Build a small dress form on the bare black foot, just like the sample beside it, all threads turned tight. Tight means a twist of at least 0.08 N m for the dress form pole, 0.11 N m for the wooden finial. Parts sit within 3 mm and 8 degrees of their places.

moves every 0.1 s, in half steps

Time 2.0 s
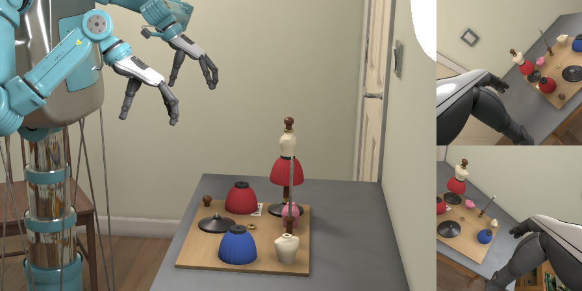C517 R460598626500600500597500475096t515488623i521606624m504606625e381592615 L482601727500600500403500525096t515512623i521394624m504394625e467562806

hold
B501496503
B505485512
B510471523
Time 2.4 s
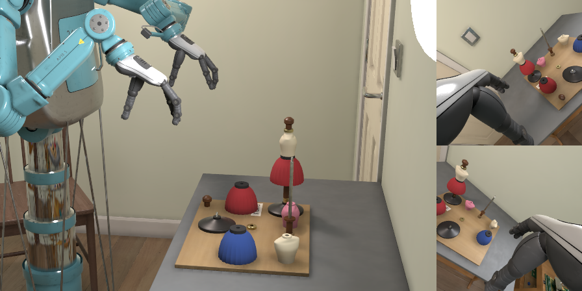C517 R463598624500600500597500478096t515488623i521606624m504606625e382592612 L482601727500600500403500522096t515512623i521394624m504394625e466562805

B515459533
B518450540
B520446544
B520446543
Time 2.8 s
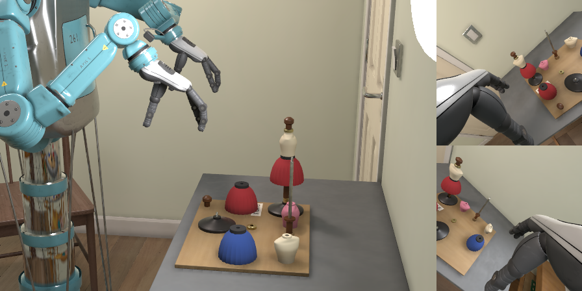C517 R477598611500600500599500490096t515488623i521606624m504606625e398592591 L484601715500600500401500510096t515512623i521394624m504394625e459562792

B518451539
B515460533
B510472524
B505486512
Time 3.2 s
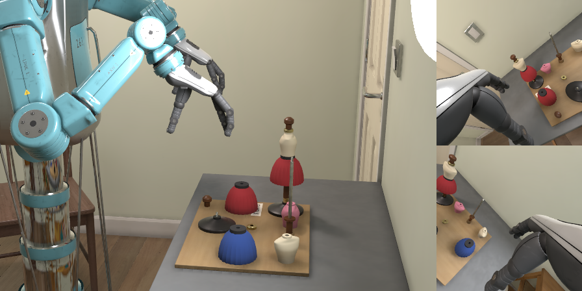C517 R489598603500600500600500499096t515488623i521606624m504606625e413592575 L486601707500600500400500501096t515512623i521394624m504394625e454562781

hold
hold
hold
hold
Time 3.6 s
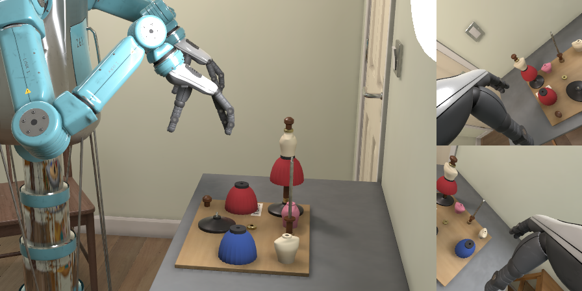C517 R489598604500600500600500499096t515488623i521606624m504606625e414592574 L486601708500600500400500501096t515512623i521394624m504394625e454562781

hold
hold
hold
hold
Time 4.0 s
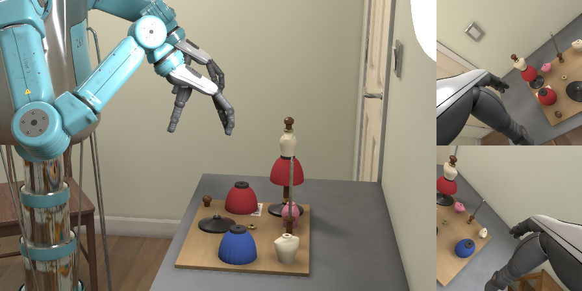C517 R489598604500600500600500499096t515488623i521606624m504606625e414592574 L486601708500600500400500501096t515512623i521394624m504394625e454562781

R500508500e500506497 L500506500e496518498
R500518500e501514494 L500518500e493542495
R500530500e501526494 L500530500e492560494
R500538500e501534494 L502538499e494568492
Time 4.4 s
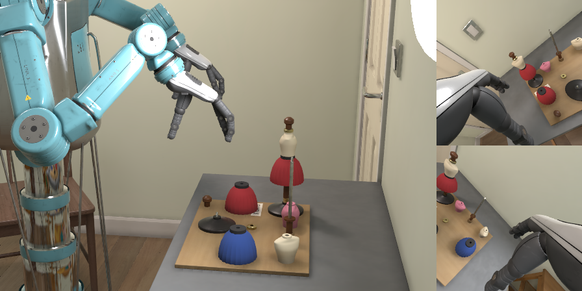C517 R489603604500600500600500499096t515488623i521606624m504606625e414595573 L486606708500600500400500501096t515512623i521394624m504394625e453570780

R500548500e499540496 L502548499e494574492
R502556499e496544495 L500558500e489576493
R502552499e499544496 L500552500e493570495
R500548500e501542494 L500548500e498566494
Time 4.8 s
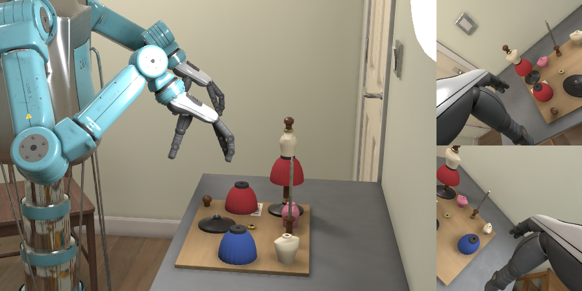C517 R489614604500600500600500499096t515488623i521606624m504606625e413604572 L486616708500600500400500501096t515512623i521394624m504394625e451585779

R500544500e503542495 L500544500e499562493
R500544500e503542497 L500544500e498562494
R500542500e505542496 L500540500e501558494
R500542500e505542496 L500542500e502560493
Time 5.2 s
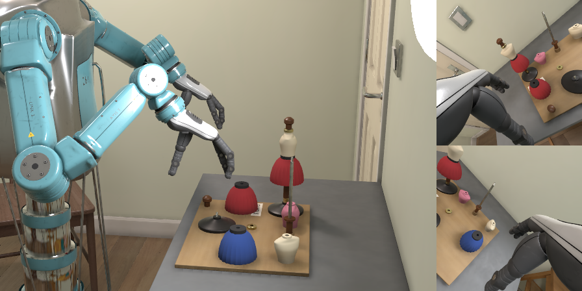C517 R489623604500600500600500499096t515488623i521606624m504606625e413613571 L486626708500600500400500501096t515512623i521394624m504394625e451598777

R500544500e505542496 L500546500e502560493
R500544500e503542495 L500546500e501562494
R500544500e503542495 L500544500e502562493
R500546500e503544495 L500546500e501564492
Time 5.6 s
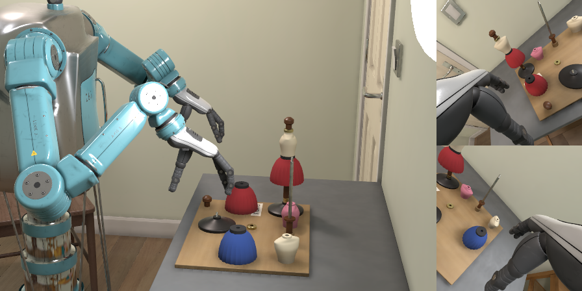C517 R489632604500600500600500499096t515488623i521606624m504606625e414622570 L486635708500600500400500501096t515512623i521394624m504394625e451611776

R500548500e503544495 L500546500e501564492
R500546500e503544495 L500546500e501564492
R500544500e503542495 L500544500e501564489
R500544500e503542495 L500544500e500566487
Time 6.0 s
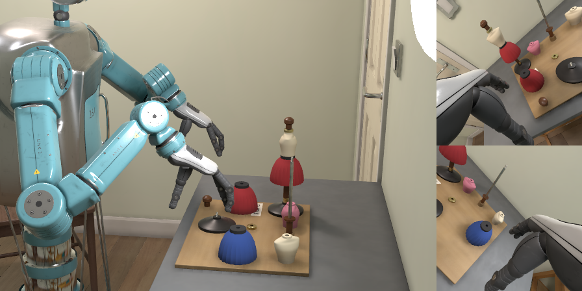C517 R489642604500600500600500499096t515488623i521606624m504606625e414631569 L486645708500600500400500501096t515512623i521394624m504394625e451624775

R500542500e505540493 L500540500e499566486
R500534500e509538492 L500534500e502564483
R499524498e511530491 L500524500e503556482
R500512500e506514492 L499514498e501534486
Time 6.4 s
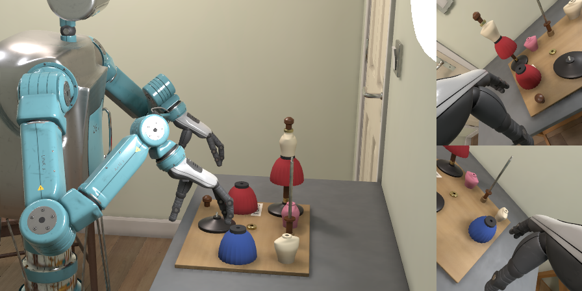C517 R489648604500600500600500499096t515488623i521606624m504606625e416639567 L486651708500600500400500501096t515512623i521394624m504394625e451638771

R498502501
hold
L498502501
hold
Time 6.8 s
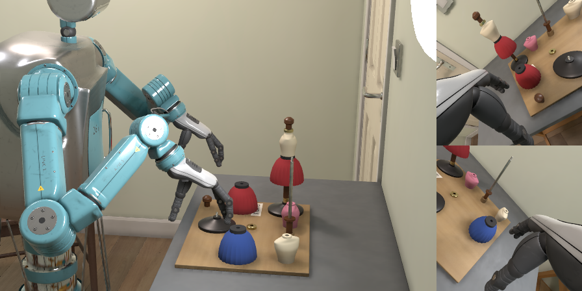C517 R489648604500600500600500499096t515488623i521606624m504606625e416639567 L486651708500600500400500501096t515512623i521394624m504394625e451639771

hold
hold
hold
Ri501500500m501500500
Ri502500500m502500500
Ri502500500
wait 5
Li499500500m500507500
Li497500500m500533494
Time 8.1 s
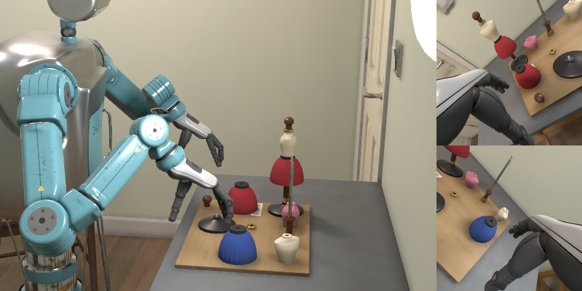C517 R489648604500600500600500499096t515488623i523605624m506606625e416639567 L486651708500600500400500501096t515512623i521394624m504396625e451639771

Li495500500m501555473
Lm502550457
Li497500500m502526461
Lm501508479
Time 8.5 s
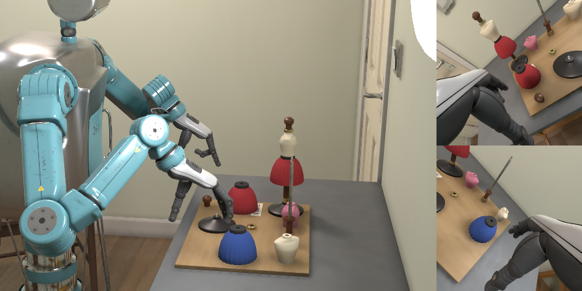C517 R489648604500600500600500499096t515488623i523605624m506606625e416639567 L486651708500600500400500501072t515512623i516396624m506455585e451639771

Lm500502493
Lm500501495
R503500500t500502501i500494501m500497500 Lt500498501i500507502m500500496
R513500500502496499500t500508501i500489501m500492500 L498504494494498499500t500492501i500512501
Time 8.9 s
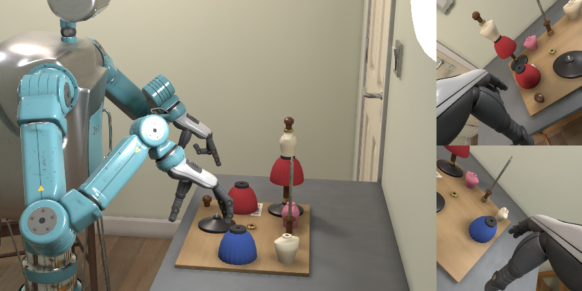C517 R489648604500600500600500499096t515488623i523604625m506606625e416639567 L486651708500600500400500501070t515512623i515397624m506457575e451639771

R526500500503492500500t500512501i501486500m500488500 L494508484487494500500t500488501i500515501
R549502503506486501500t500513501i501488500m500488500 L489514471477490501500t500487501i500511500
R572504508508480501500i500488500m500488500 L484520456467486498500i500511500
R596506516511472501500i500487500m501488500 L486530442455482496500i500505500
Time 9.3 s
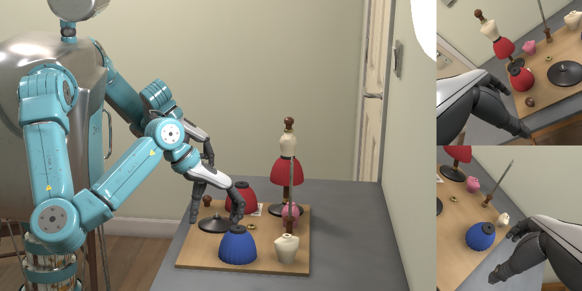C517 R499649605499600504600500508070t515503626i524586625m506591625e423639568 L484654701501599485400500495047t515497626i515414626m506457575e446643769

R611510525514466501500t500503498i500488500m501488500 L491538432442478493500t500497498i500504500
R616516534515464503500t500507499i500488500m500488500 L503544428437474490500t500492499i500502500
R615520545515464503500t500510500i500495500m500488500 L514546429436472488500t500499500i500504500e413538492
R611524556515464503500t500511500i500495500m500495500 L526548431438474484500t500489500i501515499m500500498e418532485
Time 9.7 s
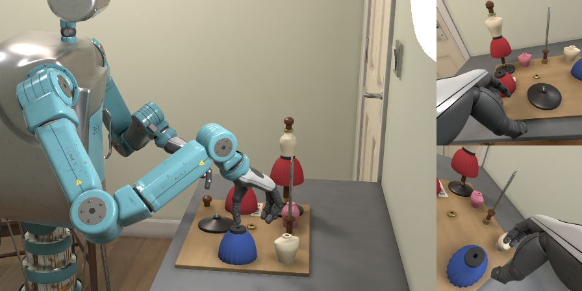C517 R522652612494599513594501533049t515510624i524572625m506575625e442636575 L484662685512584447403500477039t516492624i515418626m506457575e429653767

R605530564513464503500t500511500m500495500 L536548437441476482500t500496500i499500500m501500500e423530473
R594534570511464504500t500511500m500496500 L538542448449478482500t500491499i500505499m500500499e437526464
R583536572511468504500t500505499i499496499m500495499 L536534459460482483500t499501500i499493500m500500501
R564534564508474504500t500501500i500499500m500498500 L530524473473488489500t500502500i500495500
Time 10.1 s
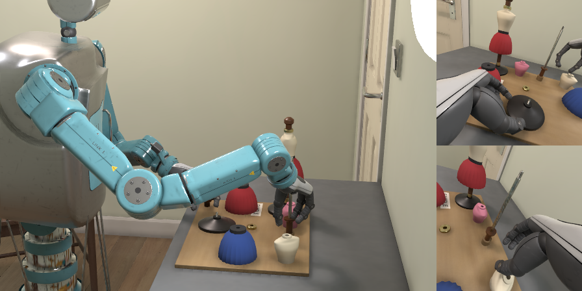C517 R542658625486597520583500556032t515522624i524569625m507569625e461629591 L493669673531557424407500462030t515485624i515424625m506457574e417658760

R545534551505482503500t500501500m500499500 L518514485484492493500
R524532532504490502500t501512498i500496499m500495499 L509506492492496496500
R510528515t500502500i500501500m500501500
R504518505
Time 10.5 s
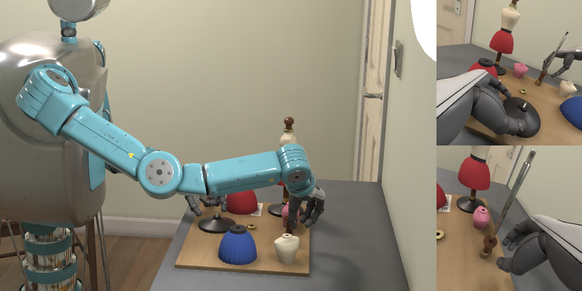C517 R548664633482596522578500563023t516528623i524566625m507566625e469623600 L495671671535550421409499459035t515488624i515419625m506457574e414659757

Rt499496501
R500500500500498500500
hold
R500500500
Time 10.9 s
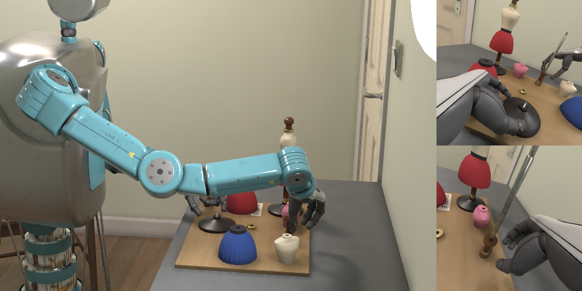C517 R548665633482596522577500563030t515524624i524569625m507569625e469623600 L495671671535550421409500459035t515488624i515419625m506457574e414659757

hold
R497504505 L503500495
R492508512 L507502484499500498500
R485512520 L514506473
R480514527 L516512469502500499500
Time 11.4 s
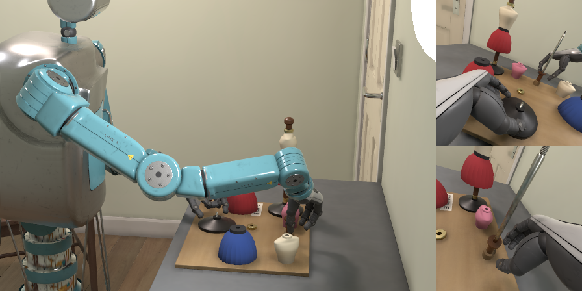C517 R546667635482596522577500563030t515524624i524569625m507569625e467626600 L497672667535550421409500459035t515488624i515419625m506457574e415660754

R479512528500502500500 L514518476
R482506525 L507520486
R487502516 L502516496
hold
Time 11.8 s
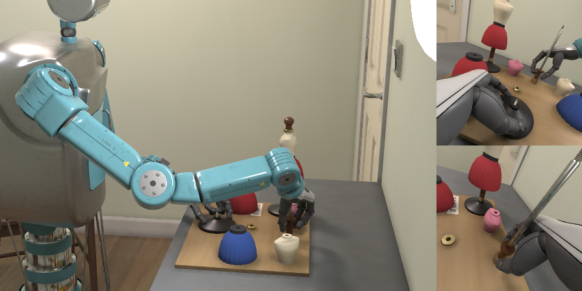C517 R543668640483596522578500563030t515524624i524569625m507570625e464630600 L499674664536550421409501459035t517488624i516418625m506457574e416660750

L500510500t498500500
Lt497500500
hold
Li498500500
Lt496499500
Rt500506500i500495500m500495500
R503500500500498500500t500511500i500489500m500489500
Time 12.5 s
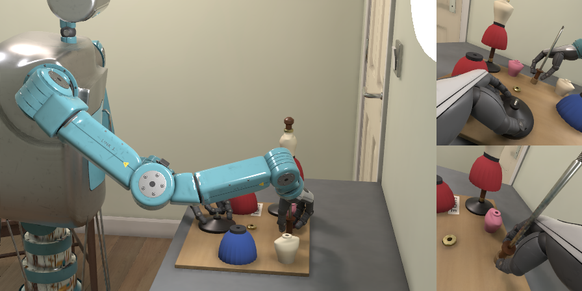C517 R542668640483596522578500563028t515526624i524568625m507568625e464630600 L499674664536550421409501459035t517488624i516418625m506457574e416660750

Rt500504500i500499500m500499500 Lt495499500i498501500
R503502500500500500500t501509498i499497499m500497499
Rt500503500i500496500m500496500
Rt500498500i500496500m500495500
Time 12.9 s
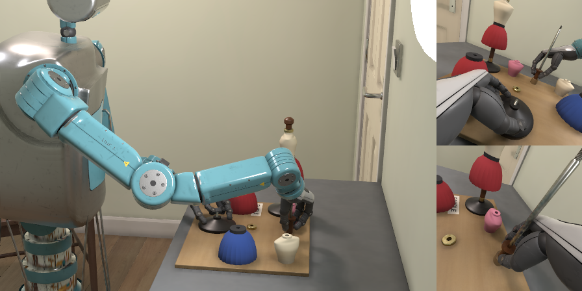C517 R543668640483596522578500563013t516534624i523562625m507562625e464630601 L499674664536549421409501459035t516488625i515418625m506457574e416660750

Ri500496500m500496500
Rt500505498i500499499m500499499 L500512500t495499499
R500500500t501515496i499496498m499496498
Rt502520494i499493498m499493497
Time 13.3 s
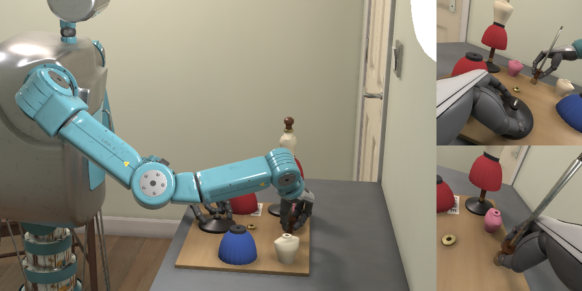C517 R543668640483596522578500563010t515535623i524559625m506559625e464630601 L499674664536549421409501459036t516488624i515419625m506457574e416660750

Rt502516495i499492498
Ri499492497 Lt495499500
R503496500m500493496 Lt494499500
R503486500
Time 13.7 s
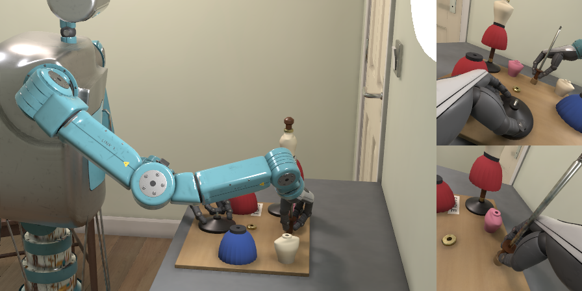C517 R543668640483596521578500563008t515536624i524558625m506558625e464630601 L499674664536549421409501459036t516488624i515419625m506457574e416660750

R500474500 Li499501500
R500464500
R500462500 L500512500501500502500
R498460501500496500500
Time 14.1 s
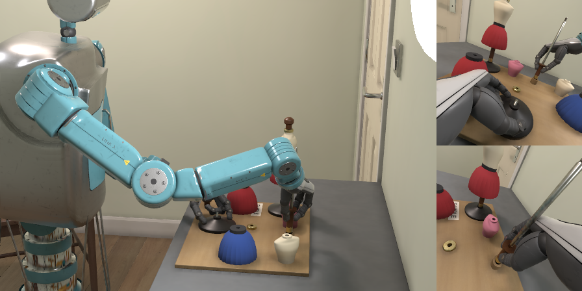C517 R543661641483596522578500563008t515536624i524558624m506559624e465628600 L499674664536549421409501459036t516488624i515419625m506457574e416660750

R493466504500490500500 Lt494498500
R488474507500480500500
R477486514500466500500
R467492520500452500500
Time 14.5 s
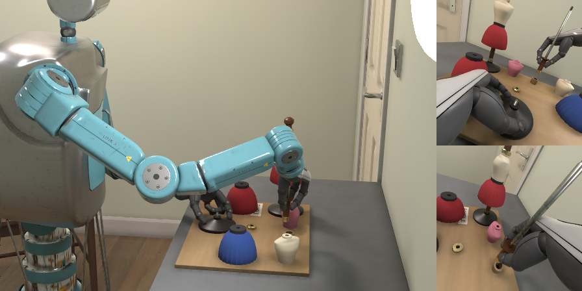C517 R540656642480596519568500574008t515536624i524558624m506559624e467626600 L499674664536549421409501459035t516488625i515418625m506457574e416660750

R456494526500438500500
R447494531501426502500
R443492534501418502500 Lt493499499i500502500
R438492535500414500500e527458530
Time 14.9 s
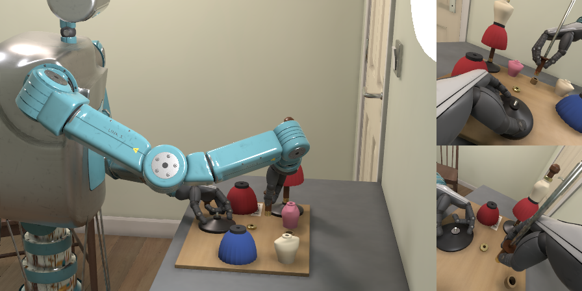C517 R529654648474596507523499597008t515536624i524558624m506559624e471621605 L499674664536549421409501459035t516488625i515419625m506457574e416660750

R437490537498414501500e528450524
R436490535498414501500e526450525 Lt493498499
R436492535500414500500e526456531
R437492534501414502500e519458536
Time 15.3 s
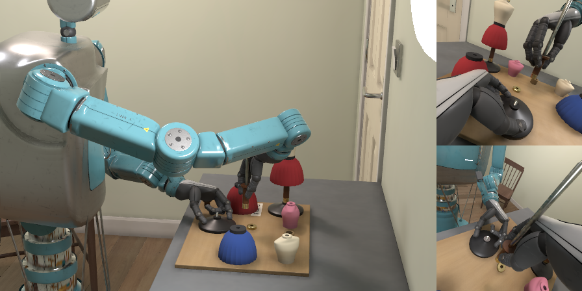C517 R515652655475596490462500592008t515536624i524558624m506559624e476611610 L499674664536549421409501459036t516488624i515419626m506457574e416660750

R439492533500418503500e518460537
R443494532498424501500e512464534
R452496527500436500500e510468528
R461498519501450502500e507472521 Li500501499
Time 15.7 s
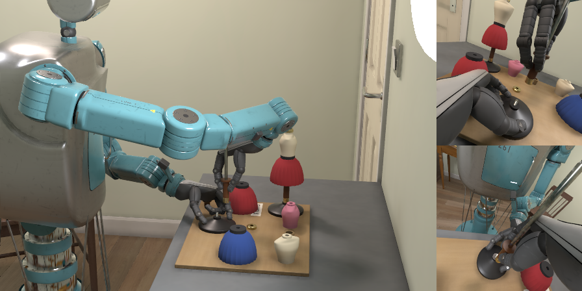C517 R504651661484596478419500559008t515536624i524558624m506559624e479604616 L499674664536549421409501459036t516488624i515419626m506457574e416660750

R472508513501464502500e506480516 Lt493497499
R482522510498476501500e501490514
R491528505498488501500e500498513 Lt492497500
R497526503500496500500e499500506
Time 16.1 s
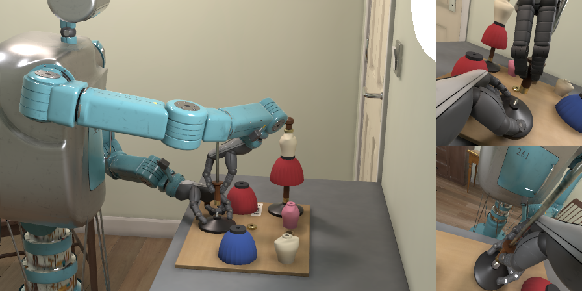C517 R500654663488596475410500543008t515536624i524558624m506559624e480601620 L499674664536549421409500459036t516488624i515418625m506457574e416660750

R500518500e500500503 Li499503501
R502510499
Lt492498499
hold
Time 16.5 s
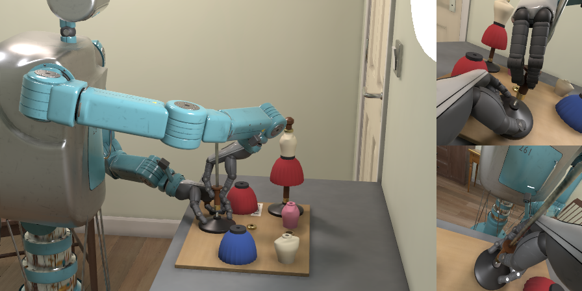C517 R499657663488596475409500542008t515536624i524558624m506559624e480601620 L499674664536549420409501459035t515488625i515419626m506457574e416660750

hold
R502504499506500501500
R503506500510500502500
R502508499
